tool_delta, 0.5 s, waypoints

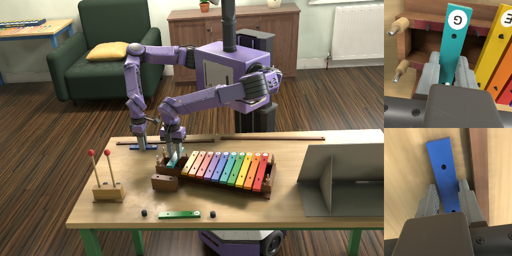R -302 894 1509, 0 100 0, 11 0 99, 30. L -134 824 1297, 0 100 0, 95 0 -31, 25. Base. Camera 913, -4 48 88, 100 8 0

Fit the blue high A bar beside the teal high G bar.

R500500500500500500487 L500500517500500500492 B500500500
